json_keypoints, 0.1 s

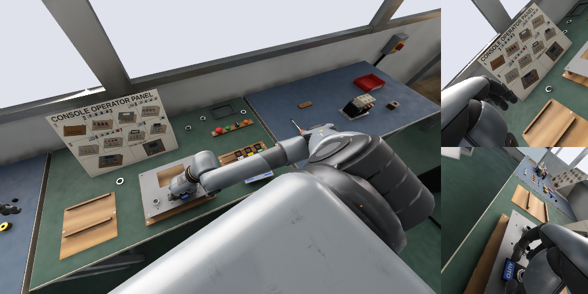R 349 -15 59, 0 2 -100, 32 95 2, 15, tips 17 24 108, 26 67 110, 6 45 64, -14 43 56. L 420 390 287, -1 0 -100, -90 43 1, 85, tips 17 4 123, 28 -98 125, 6 -98 124, -13 -41 67. Base. Head -33 57. Camera 109 -37 715, 45 -29 -84, -54 -84 0
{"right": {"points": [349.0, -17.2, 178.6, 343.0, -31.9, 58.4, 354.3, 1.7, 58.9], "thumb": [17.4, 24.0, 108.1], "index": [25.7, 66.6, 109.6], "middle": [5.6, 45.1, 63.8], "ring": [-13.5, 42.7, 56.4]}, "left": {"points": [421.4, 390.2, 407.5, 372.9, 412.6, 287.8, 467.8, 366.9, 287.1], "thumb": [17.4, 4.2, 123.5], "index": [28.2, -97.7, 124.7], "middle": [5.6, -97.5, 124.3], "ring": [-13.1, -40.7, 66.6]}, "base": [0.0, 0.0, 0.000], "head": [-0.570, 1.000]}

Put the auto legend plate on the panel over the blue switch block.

{"right": {"points": [349.5, -17.1, 175.6, 345.5, -24.7, 55.4, 351.9, -5.4, 55.7], "thumb": [17.4, 28.3, 106.7], "index": [24.7, 60.4, 107.1], "ring": [-13.4, 42.8, 56.3]}, "left": {"points": [421.6, 390.2, 407.4, 372.9, 412.7, 287.7, 468.1, 366.9, 287.0], "thumb": [17.3, 4.3, 123.4], "index": [28.5, -98.3, 124.5], "middle": [5.6, -97.2, 124.4], "ring": [-13.0, -40.7, 67.1]}, "head": [-0.569, 1.000]}
